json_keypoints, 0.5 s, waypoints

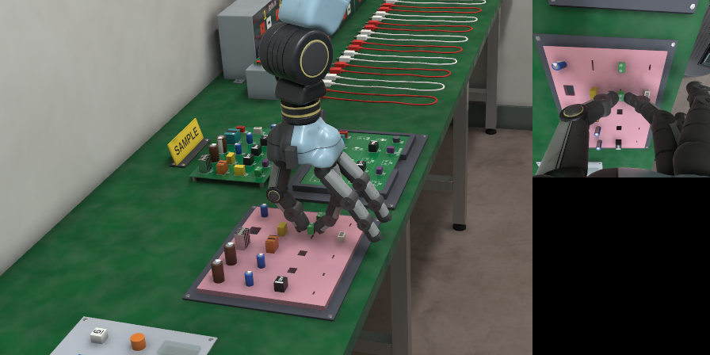R 528 276 34, -2 0 -100, -98 -19 2, 7, tips 0 -17 176, 30 111 167, 0 14 179, -30 111 168. Camera -110 1329 736, 50 -74 -45, -85 -52 -9
{"arm": {"points": [530.5, 276.5, 153.8, 541.7, 278.9, 33.5, 515.0, 273.8, 34.0], "thumb": [0.0, -16.5, 176.1], "index": [30.3, 110.7, 167.4], "middle": [0.0, 14.0, 178.6], "ring": [-30.3, 110.8, 167.8]}}

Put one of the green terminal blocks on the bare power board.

{"arm": {"points": [527.4, 232.2, 190.8, 534.6, 232.4, 70.6, 515.0, 228.7, 71.1], "thumb": [0.0, -13.8, 174.5], "index": [30.3, 110.1, 167.8], "middle": [0.0, 8.7, 176.9], "ring": [-30.3, 110.4, 167.5]}}
